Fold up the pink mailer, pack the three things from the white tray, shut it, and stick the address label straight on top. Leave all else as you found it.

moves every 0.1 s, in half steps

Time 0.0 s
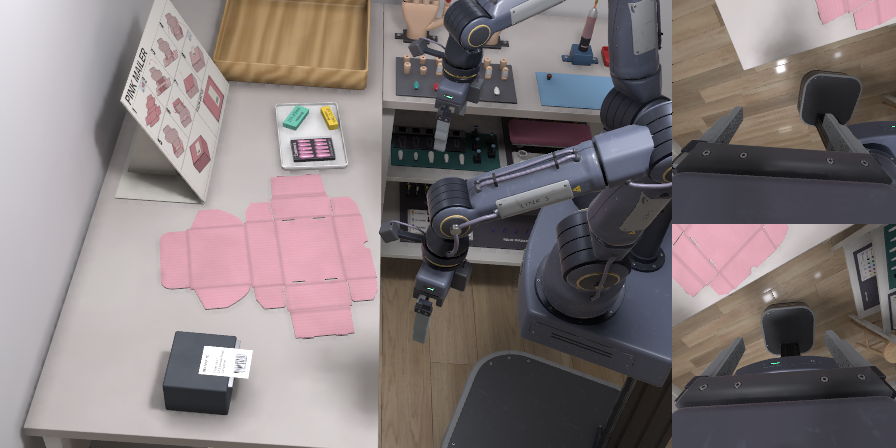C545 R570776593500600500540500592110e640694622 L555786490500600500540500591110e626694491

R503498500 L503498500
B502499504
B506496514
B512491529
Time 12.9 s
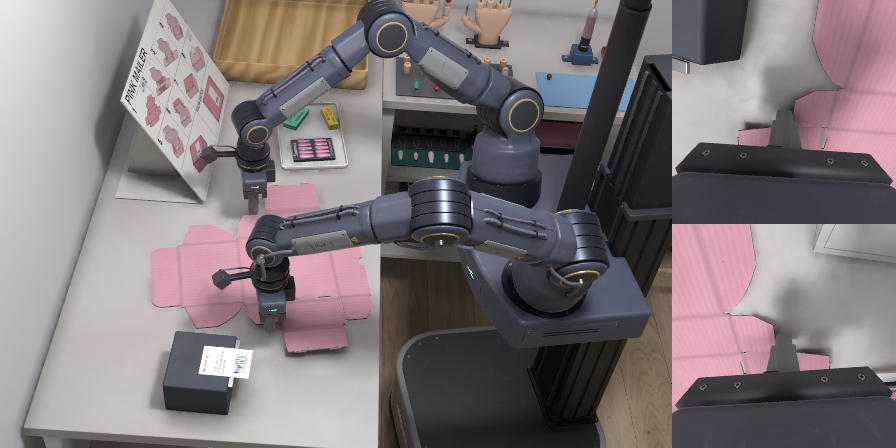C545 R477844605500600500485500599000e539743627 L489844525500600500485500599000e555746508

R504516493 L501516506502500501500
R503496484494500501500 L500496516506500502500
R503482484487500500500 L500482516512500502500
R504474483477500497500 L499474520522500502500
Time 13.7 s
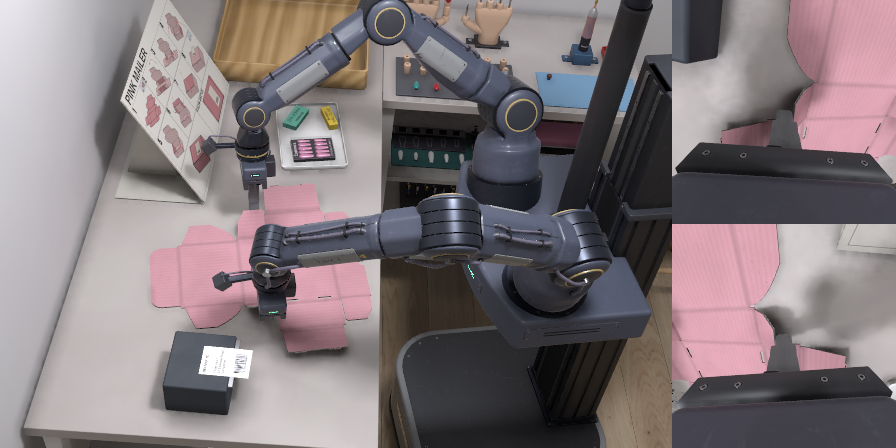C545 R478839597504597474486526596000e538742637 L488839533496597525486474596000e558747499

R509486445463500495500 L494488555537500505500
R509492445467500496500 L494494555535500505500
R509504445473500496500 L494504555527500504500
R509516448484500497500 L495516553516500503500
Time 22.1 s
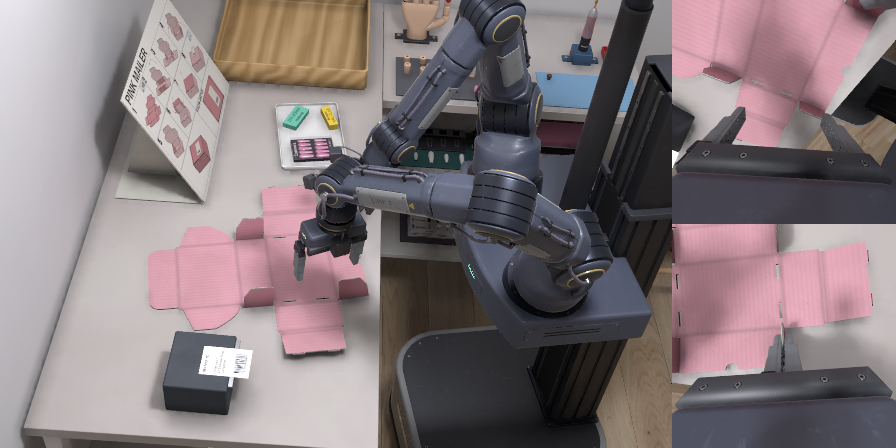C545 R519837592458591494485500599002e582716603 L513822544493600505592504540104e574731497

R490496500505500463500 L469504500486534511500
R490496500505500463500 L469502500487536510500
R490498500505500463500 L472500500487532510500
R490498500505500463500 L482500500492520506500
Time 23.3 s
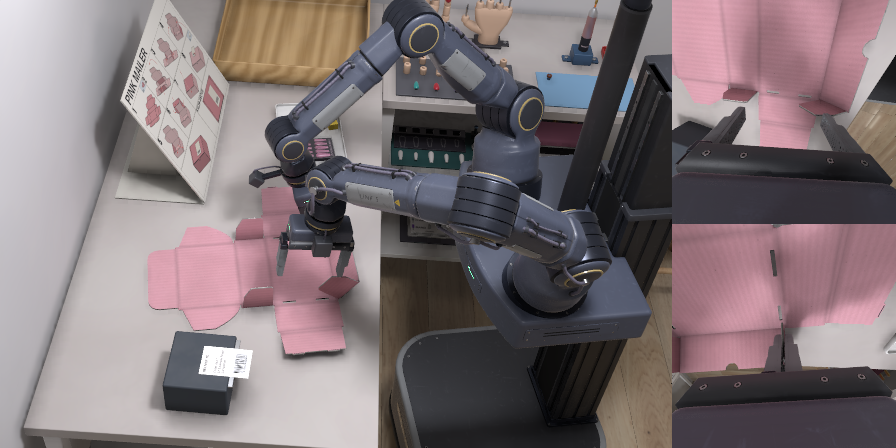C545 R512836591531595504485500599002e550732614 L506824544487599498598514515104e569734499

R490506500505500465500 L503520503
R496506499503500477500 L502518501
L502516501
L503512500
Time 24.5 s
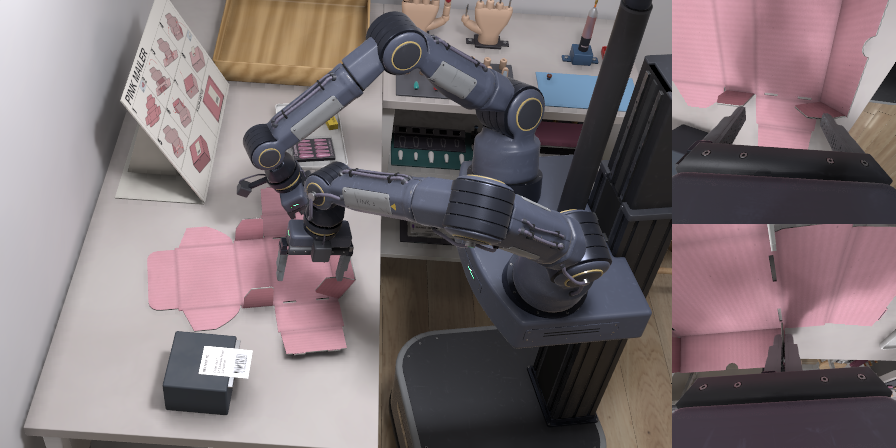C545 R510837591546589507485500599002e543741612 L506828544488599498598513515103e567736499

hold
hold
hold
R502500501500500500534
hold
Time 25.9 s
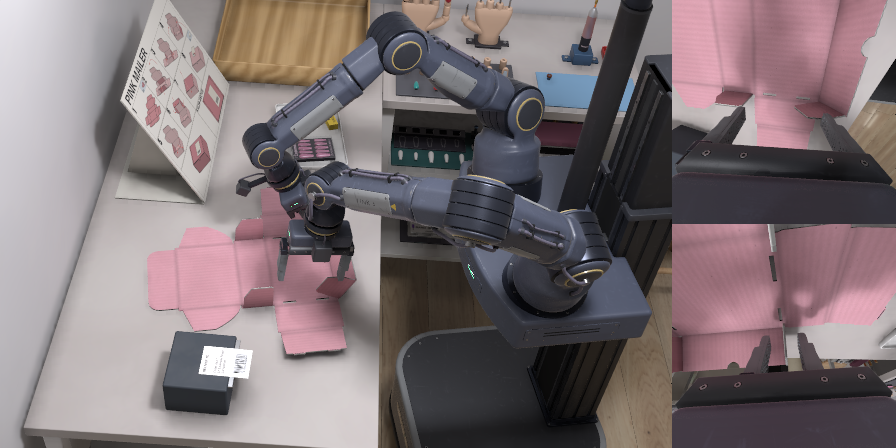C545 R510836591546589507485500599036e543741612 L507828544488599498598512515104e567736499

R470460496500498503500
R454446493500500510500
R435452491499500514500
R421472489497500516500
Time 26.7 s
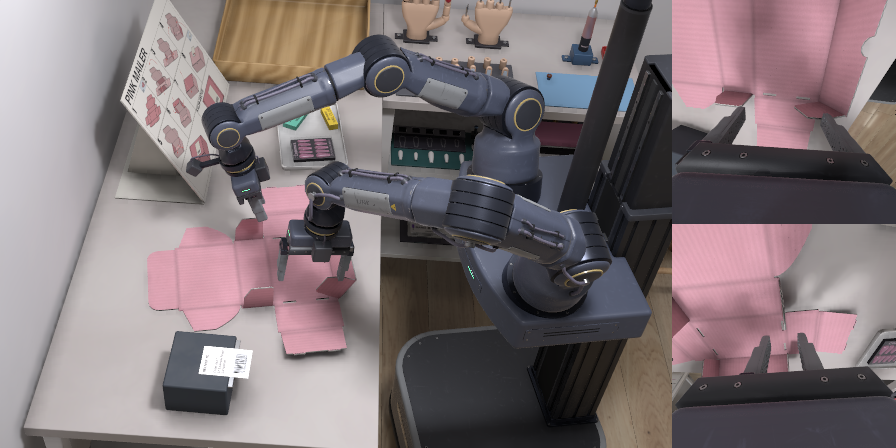C545 R480828586528596504484500599036e537752610 L507828544488599498598512515104e567736499

R454546493498500512500
R487552500499500507464
R507542501
R510530500
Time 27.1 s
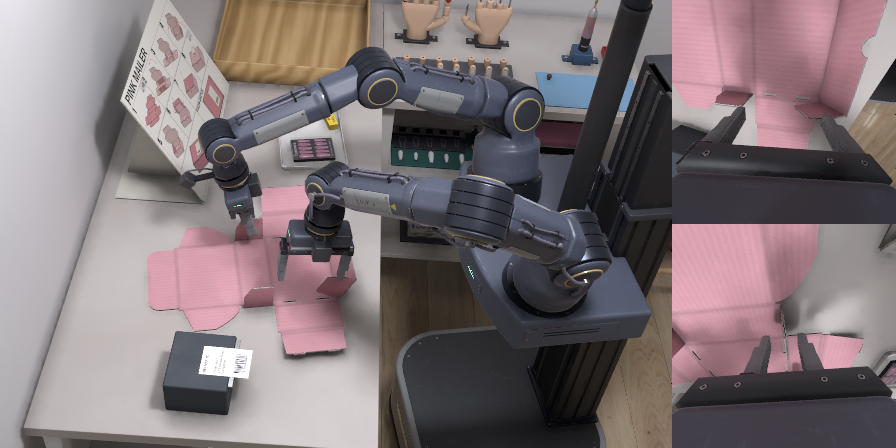C545 R477836586524597504484500599036e534758608 L507828544488599498598512514104e567736499

R504516501
hold
hold
hold
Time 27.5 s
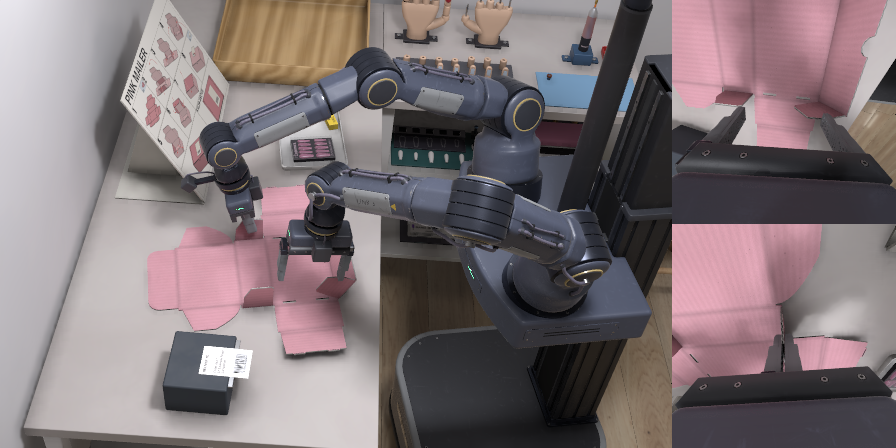C545 R477839586524597504484500599002e534758608 L507828544488599498598512515104e567736499

R504496501498500509500
R509494502497500523500
R513492503495500535500
R513492503495500535500
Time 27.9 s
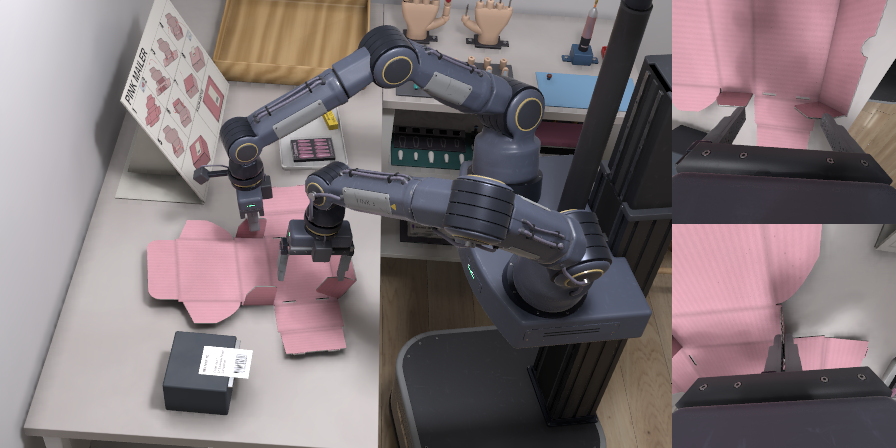C545 R478838586510600502485500599002e540747610 L507828544488599498598512514104e567736499

R513494503495498535500
R513494503494498536500
R515496504494498536500
R515496504495498535500
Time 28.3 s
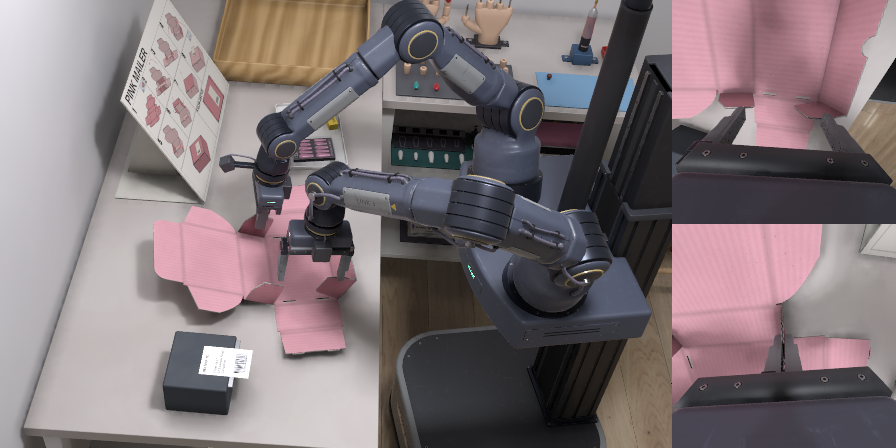C545 R481837586482598497485500599002e549734611 L507828544488599498598512514104e567736499

R514498501494498536500
R514498501495498537500
R514500501495498535500
R516500503495498535500
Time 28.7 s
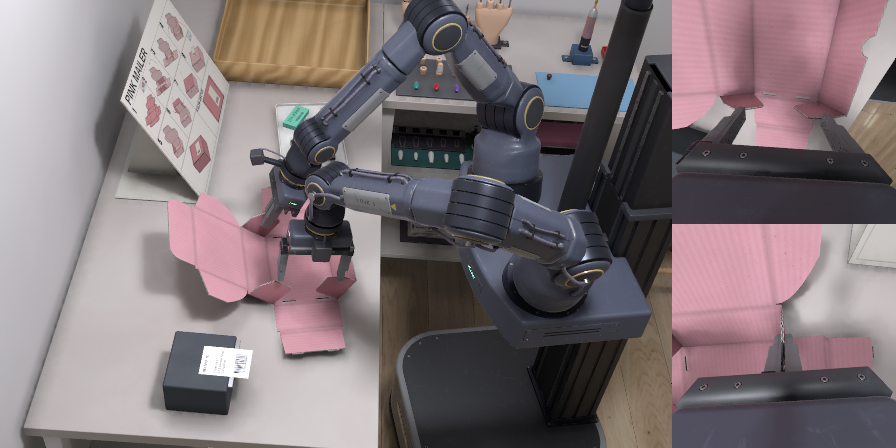C545 R484836587457590493485500599002e559726608 L507828544488599498598512514104e567736499

R516502503495498535500
R517504501495498535500
R516504500495498535500 L498512499500498500500
R514506499495498535500 L497516500502498491500
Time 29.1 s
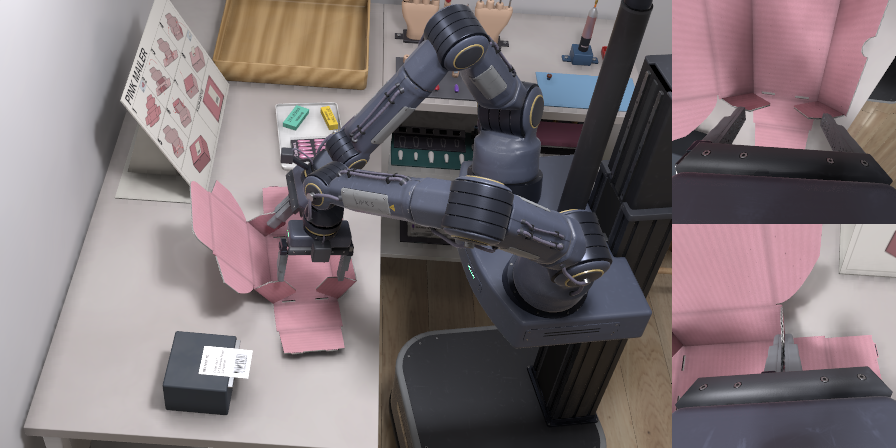C545 R486836588435575490485501599002e567726596 L507828544491600498599509515104e567737499

R511504499497498526500 L496518499503498487500
L497518500501498486500
L497514500499498492500
hold
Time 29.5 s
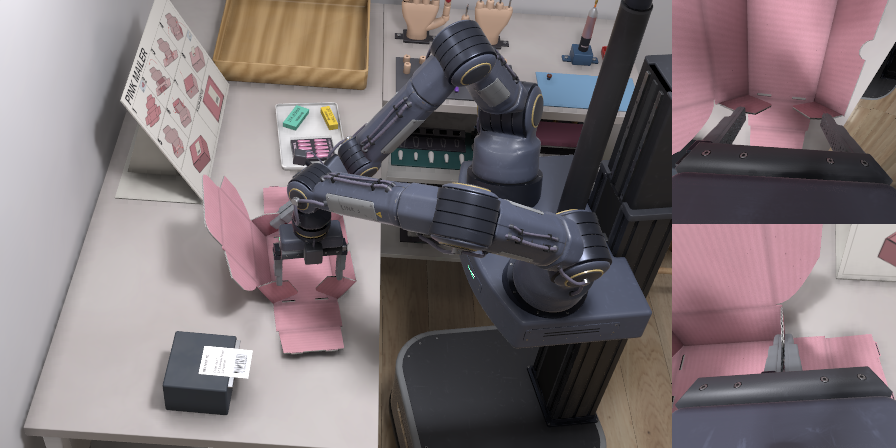C545 R487837588429570489485501599002e570729589 L506829544501600500599499516103e563741500

R500502497502498501500
hold
R500500500500500500500
hold
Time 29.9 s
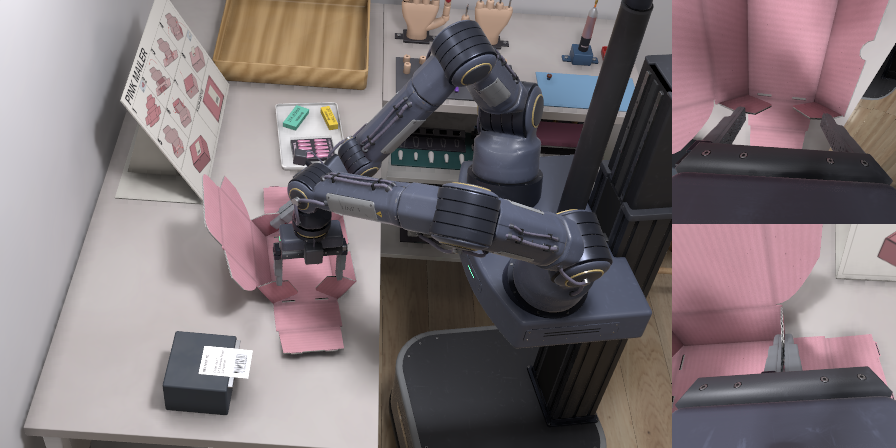C545 R488837588429570489485501599002e570729589 L506829544500600500599500516103e563741500

hold
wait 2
R502498501500500500500
hold
L501510498500500500500
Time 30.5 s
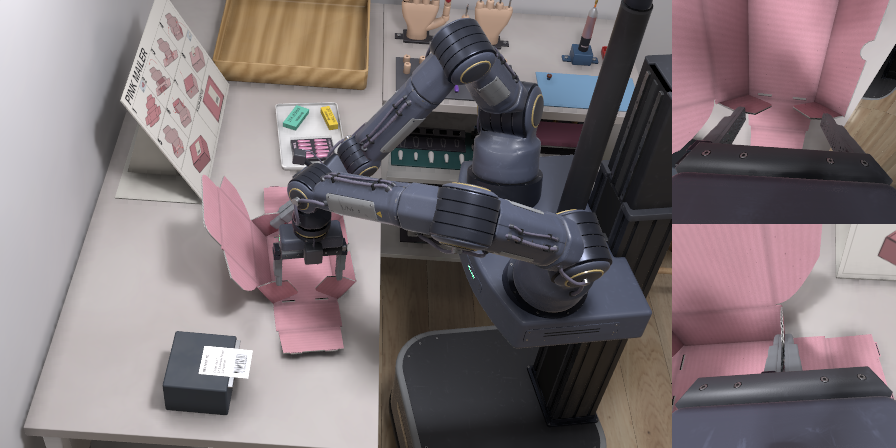C545 R487837588430570489485501599002e570729590 L506829544500600500599500516104e563741500

hold
R500500500499500502528
hold
hold
R500500500502500501500
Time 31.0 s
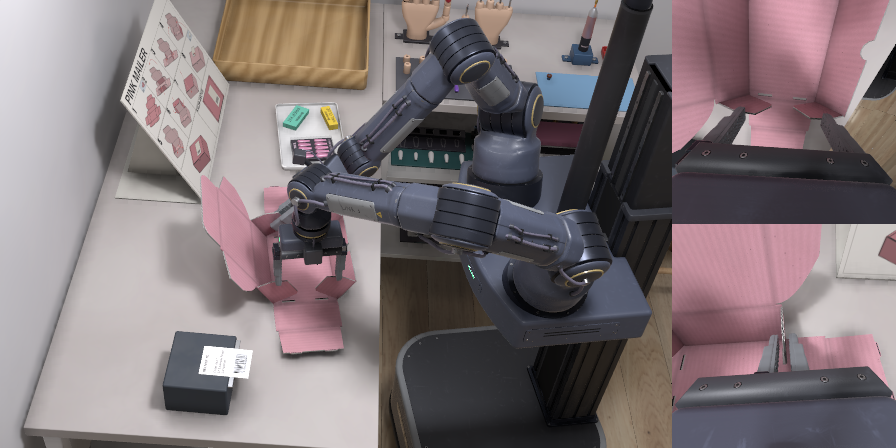C545 R487837588430570489485501599014e569729590 L506829544500600500599500516104e563741500

R502498501
hold
R502498501 L503510500500500500489
L500510500500504500500
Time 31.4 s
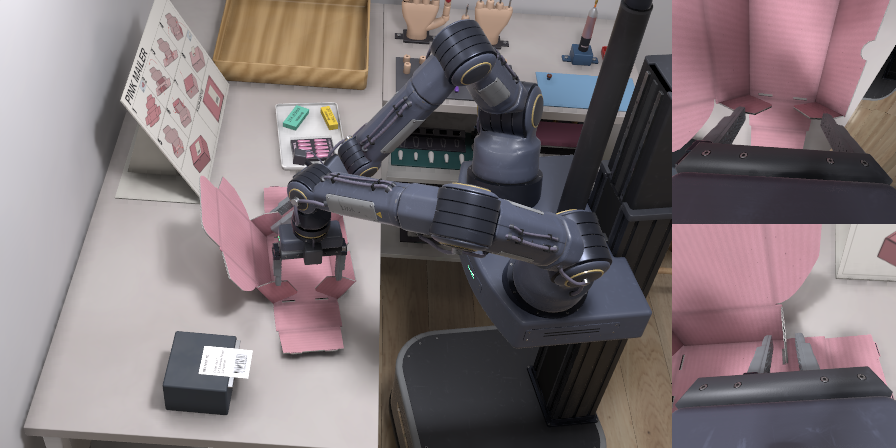C545 R487837588429570489485501599030e570729589 L506829544500600500599500516104e563741499

R504496501 L497512500500506500479
R519484502502502501500
R532470508503504497500 L503510500500502500489
R542456519502502481500 L504512501
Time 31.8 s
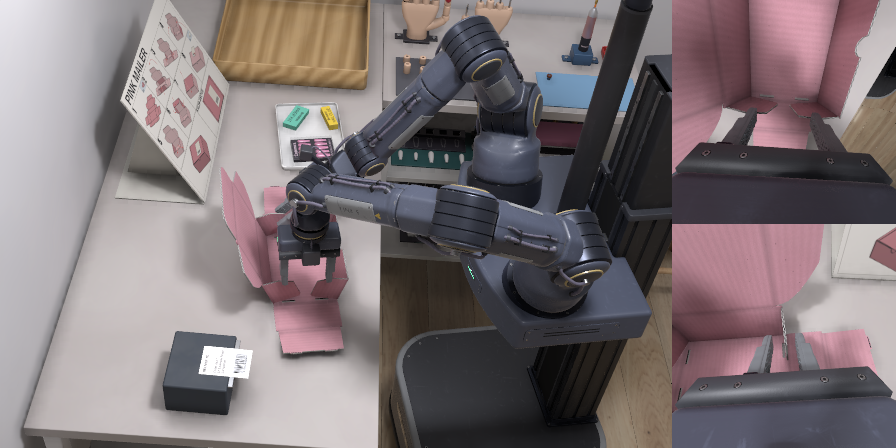C545 R492833589431571491487500599030e574727589 L505830544499600500599500513073e562741499

R538454536504500467500 L503512500498500499490
R523470563503500461500
R510488583504500460470 L502512501500500500491
R499498592504500460500 L503514500
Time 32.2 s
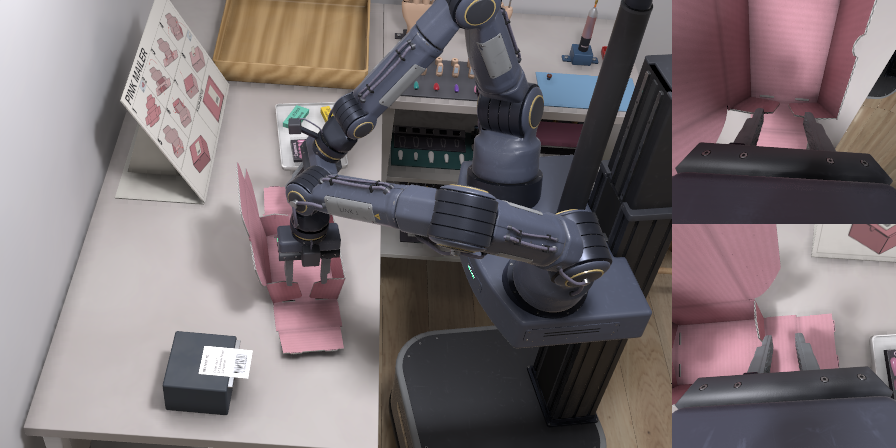C545 R496828600449586493487500599030e573716614 L505831544500600500599500513054e562742499

R499504590506500461500 L504514501500500500491
R499510590504500460500 L504516501
R500522585504500460500 L503516500498500499487
R497540573504500460500 L503518500
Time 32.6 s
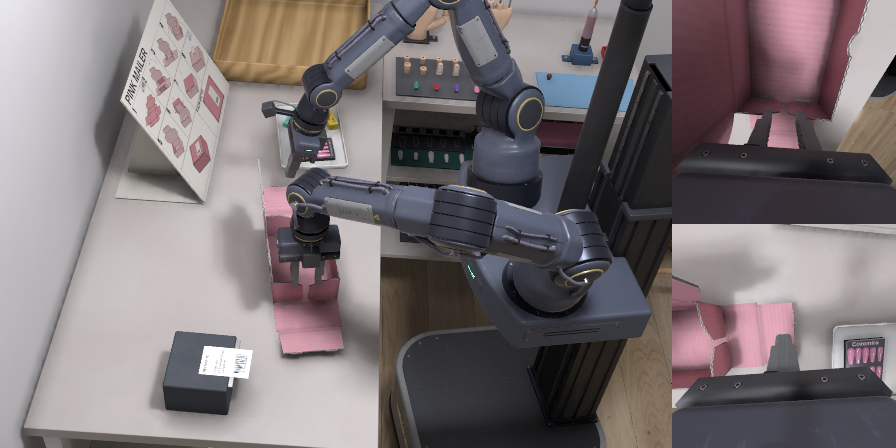C545 R495831620478598497486500599000e564718633 L505832544499600500599501513032e562742500

R497556560506500461500 L503514500500500497486
R497556544505500468500 L504516498501500498500
R502544530503500477500 L504514498
R501522514502500488500 L504516498
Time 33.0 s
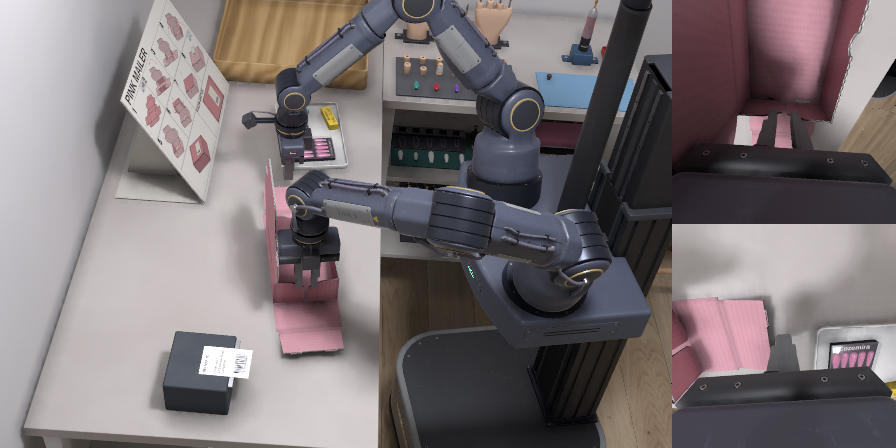C545 R494841628499600500486500599000e552727635 L505833544499600500599501513018e561742499

hold
L504516498
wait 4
R500500500
hold
hold
R500498500
hold
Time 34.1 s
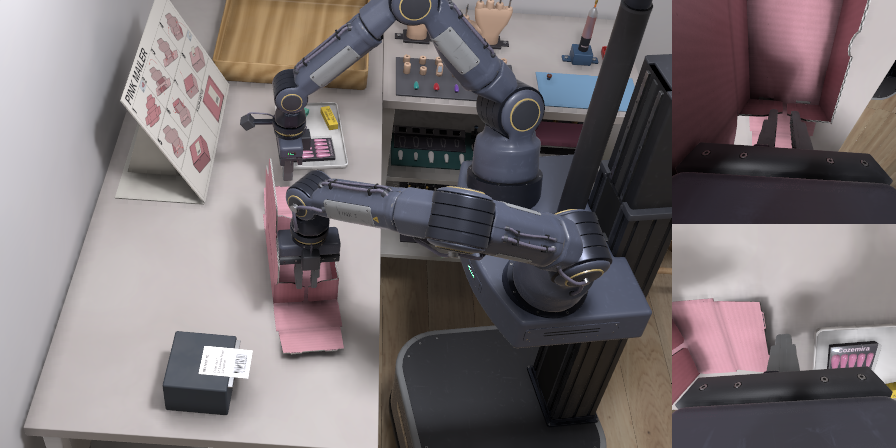C545 R494842628500600500487500599000e550729635 L505833544499600500599501513017e561743499

L501500498500500500500
hold
hold
hold
hold
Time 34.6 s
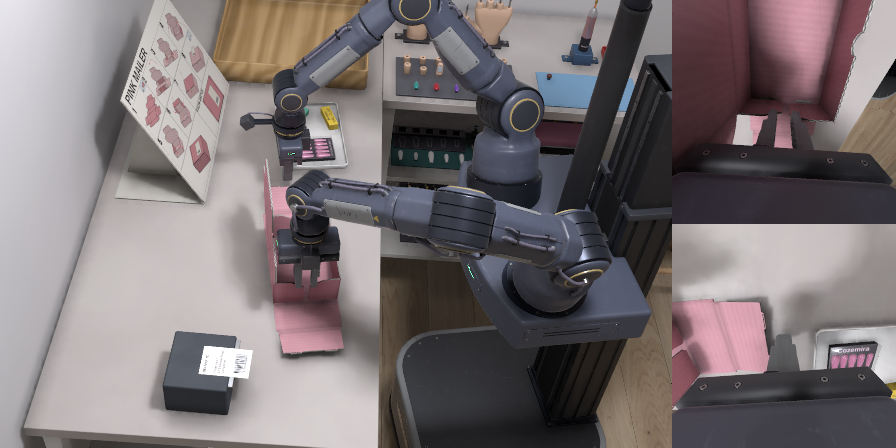C545 R494842628500600500487500599000e551729635 L505833544499600500599501513018e562742499

L503498500
hold
hold
hold
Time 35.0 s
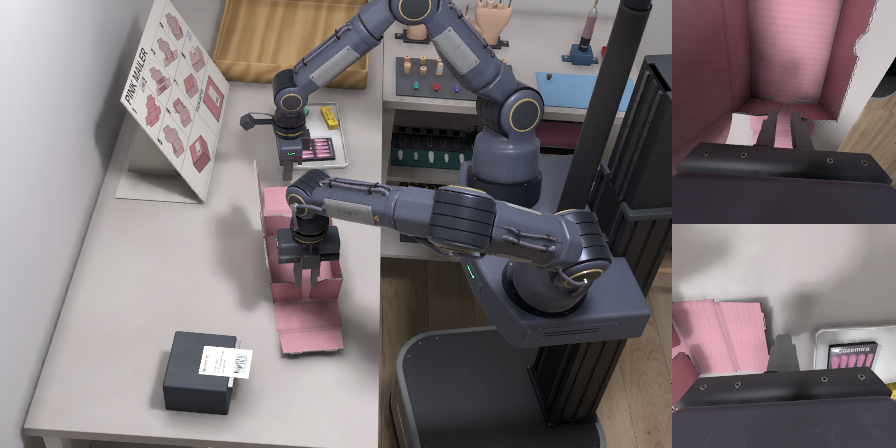C545 R494842628500600500487500599000e551729635 L505832544499600500599501513019e562742499

L503498500
hold
hold
hold
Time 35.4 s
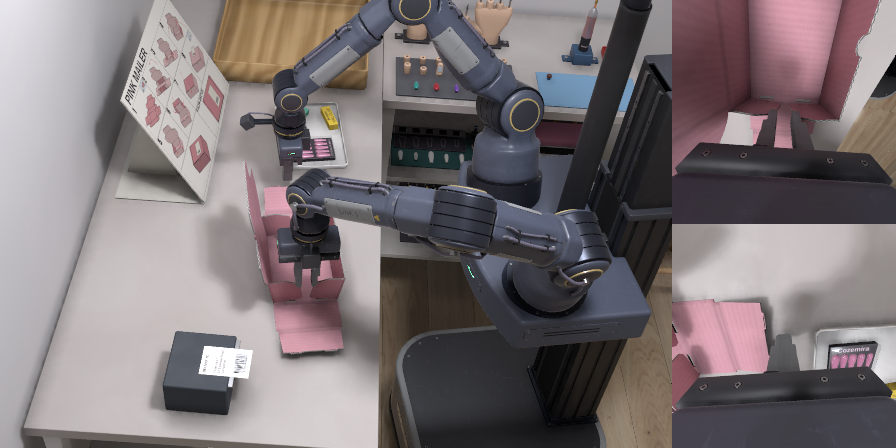C545 R494841628500600500487500599000e551728635 L505832544499600500599501513019e562742499

hold
R505516494500502500500 L503512500500500500504
R509530486 L504522501498500499500
R509524479 L504522501
R506504477
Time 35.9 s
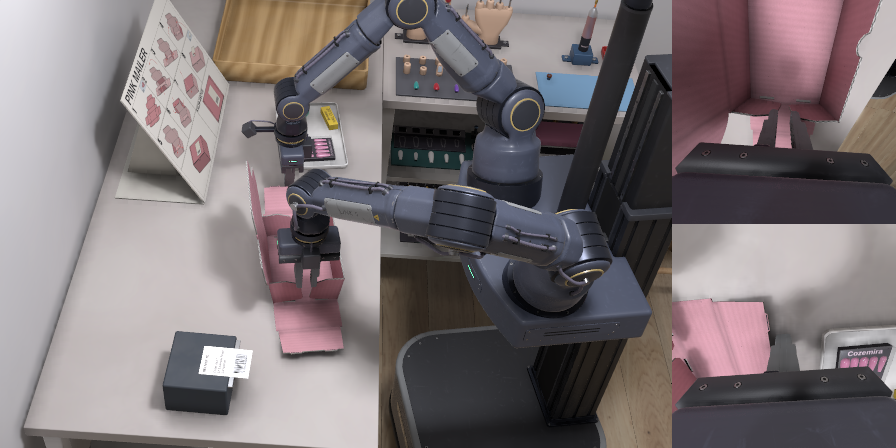C545 R495846626500600500487500599000e549730633 L505833544499600500599501513017e561742500

R502480478496500499500
R502466481487500500500
R500456474475500503500
R498452470467500506520
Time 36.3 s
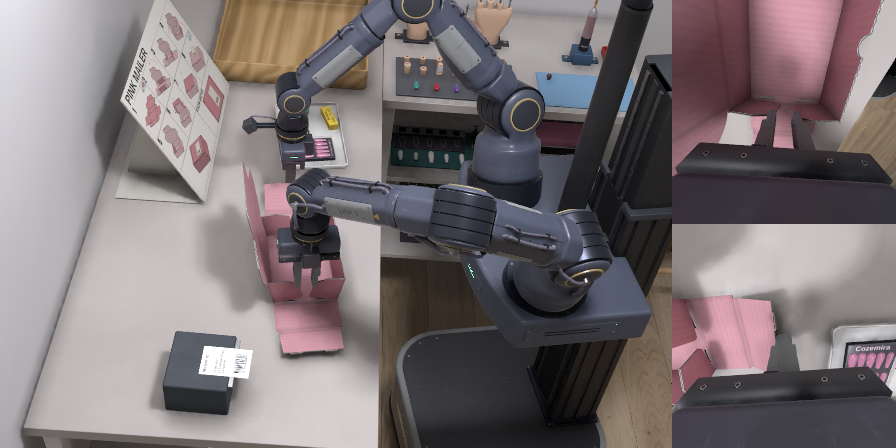C545 R495841623500600494487506599000e552728637 L505832544499600499599501513021e561742500

R495450465463502511500
R495450459461504512540
R491454457459506513540
R490462458460506511540
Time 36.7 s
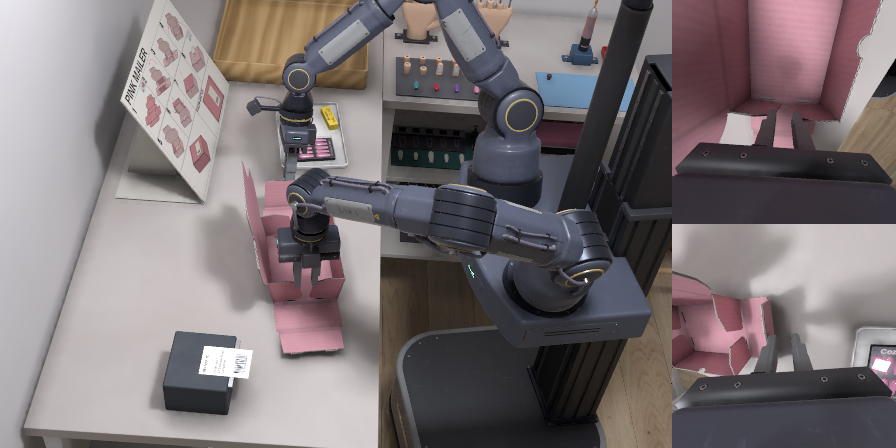C545 R494830614492593465488534593026e557725648 L505832544499600500599501513021e561742500

R490474458461508512529
R492482452461508512500
R494494444463510511500
R495504437464510509500
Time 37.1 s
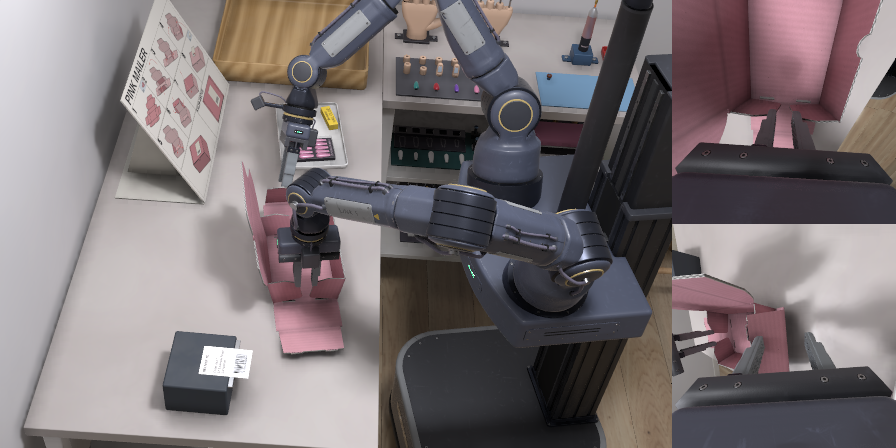C545 R493826606483582445489554583055e558727658 L505832544499600500599501513021e561742500

R499514429474510510500
R501518426484510510500
R506518430
R506514443500504503497
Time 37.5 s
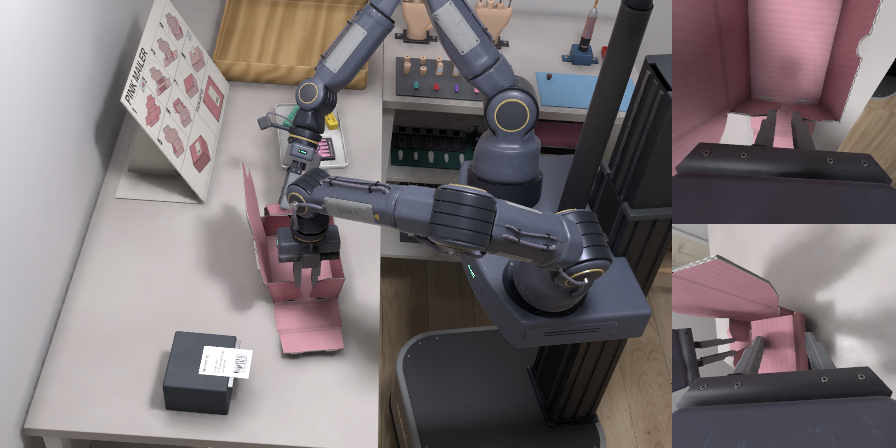C545 R492829592474570433490567574056e553733662 L505832545499600500599501513021e561742500

R503510461514504509500
R499508479527508514500
R498506490533510517500
R497508495534510518496
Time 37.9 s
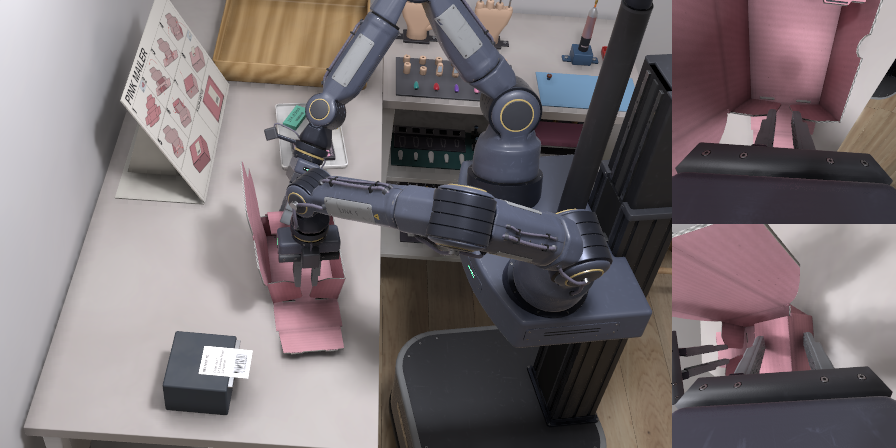C545 R493832585465576446489554583053e553729651 L505832545499600500599501513021e561742500

R496508499536508519500
R496508499536506519495
R496510499536506519497
R496514499534504518497
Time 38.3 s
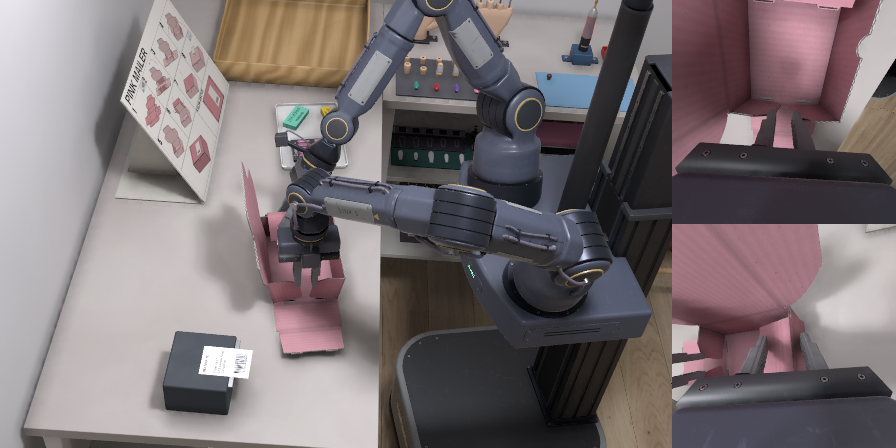C545 R492833585452581467488531594044e558722629 L505832545499600500599501513021e561742500

R497518500534504518500
R495520503534502518500
R495524503531502515500
R495526503524502512497
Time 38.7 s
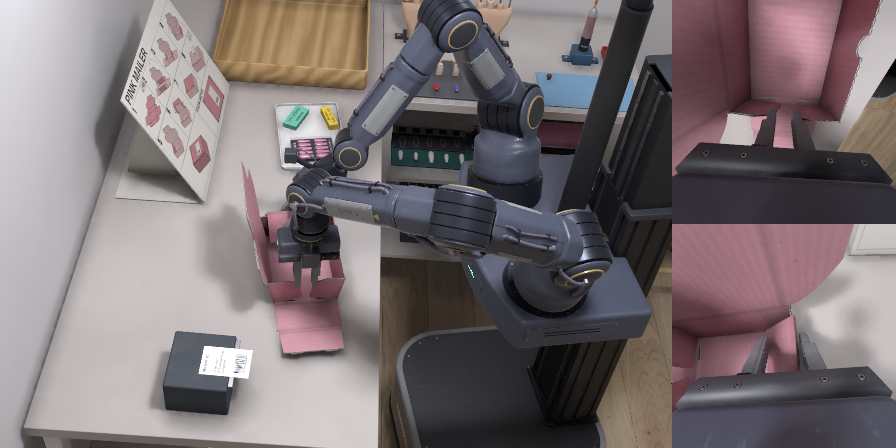C545 R491837585441580487487506599041e565724603 L505832545499600500599501513021e561742500

R496526505512500507500 L507520498500500497500
R495530506506500502490
R497528510503500497477
R495526512503502497490
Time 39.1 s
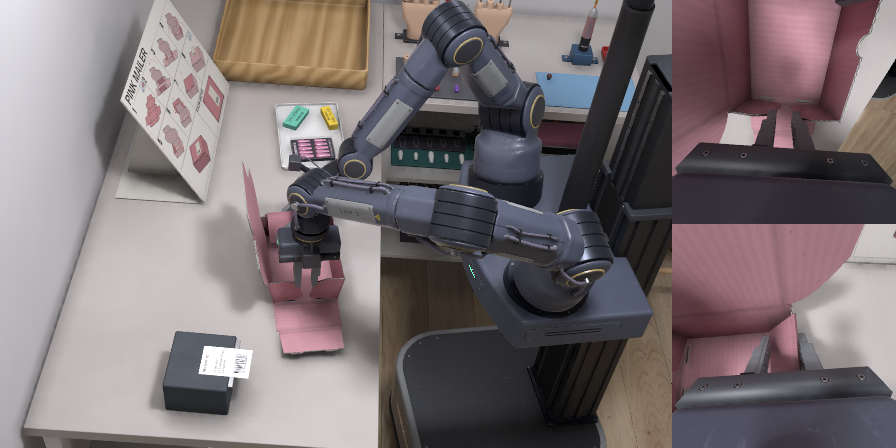C545 R490838585438578491487501599035e565726599 L505832544498600500599502513020e561742500

R496526517503502497490
R495524522503502497490
R495524525504502495490 L506520499
R495522525504502495490
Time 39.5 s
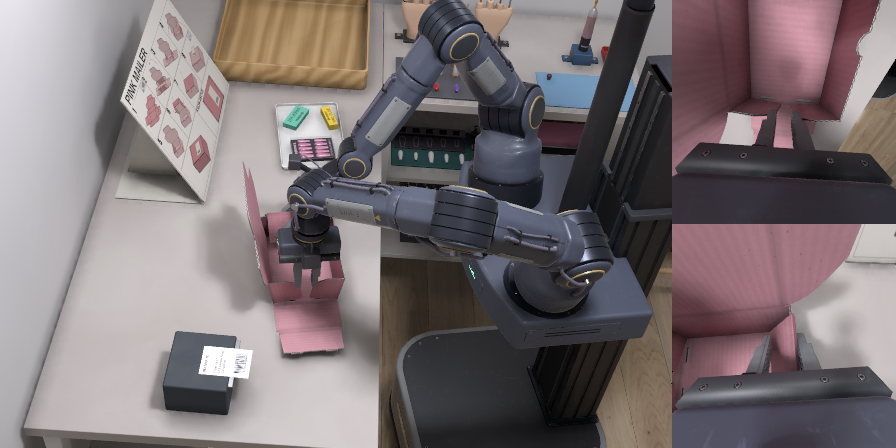C545 R490839585438578490486501599033e564726601 L505832544498600500599502513020e561742500

R495522525
hold
R498520519505504497490
hold
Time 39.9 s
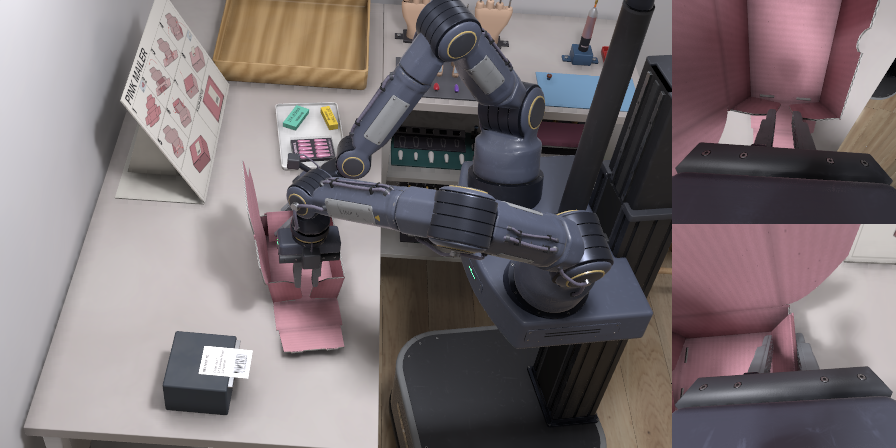C545 R490839586438578490486501599029e563726602 L505832544499600500599501513022e561742500

R498520519503504497490
R498520519503504497490
R499520517505502497490
R499520517505502497490
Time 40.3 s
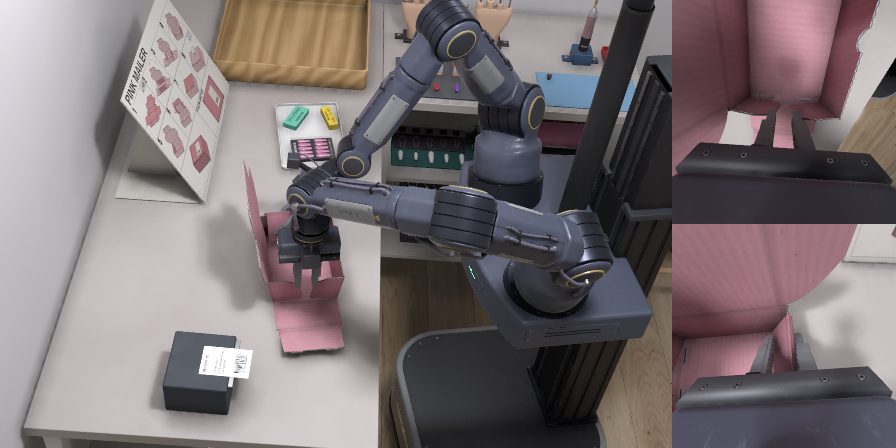C545 R490839587438578490486501599026e563726602 L505832544499600500599501513021e561742500

R497520516504502498490
hold
R499520514
hold
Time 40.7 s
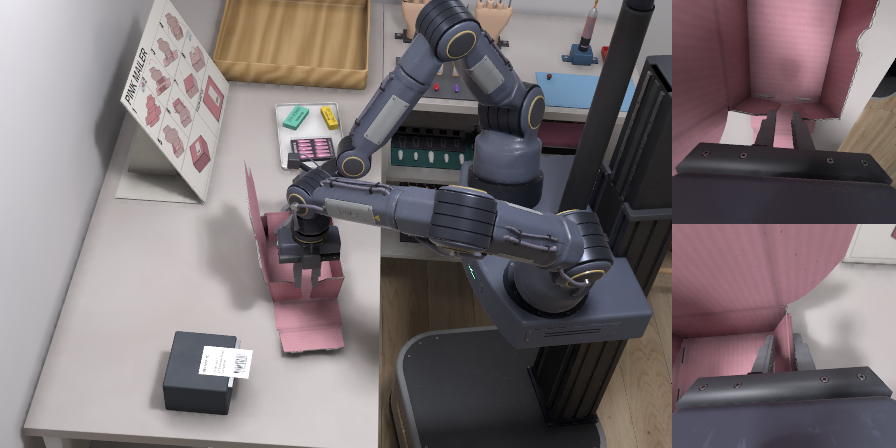C545 R490839587437577490486501599024e563726603 L505832544499600500599501513021e561742500

R499518514504504495490
hold
R498518512503502497490
R498516512503502497490
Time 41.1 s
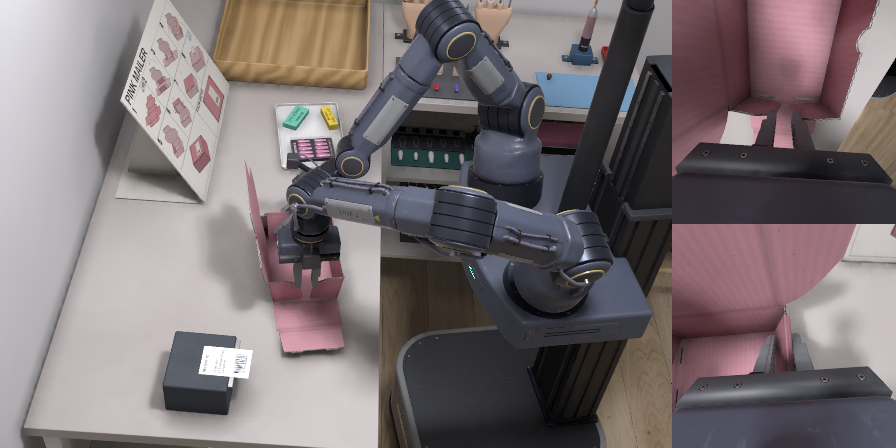C545 R489839587438578491486501599021e563726602 L505832544499600500599501513020e561742500

R500516510503502497490
hold
hold
hold
